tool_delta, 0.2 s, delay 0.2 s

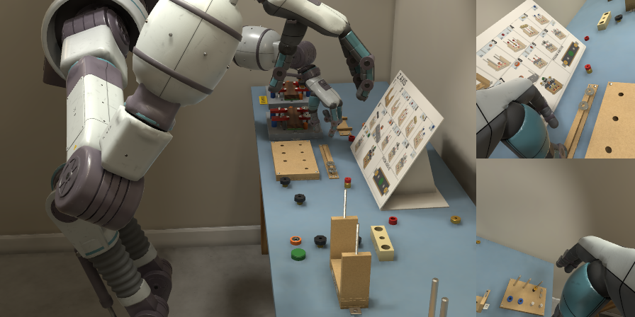R 120 344 1015, 1 100 1, 97 -1 -24, 119, tips 21 -14 152, 30 130 154, 6 130 155. L 249 807 1930, -2 100 1, -77 -2 63, 17, tips 21 -32 154, 23 -85 155, 8 -54 93. Base. Camera 1696, -1 42 91, 100 3 0

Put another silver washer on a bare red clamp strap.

R500500500500500500500t500500500i500500500m500500500 L558438522502500464499t500500500i500500500m500500500 B500500500
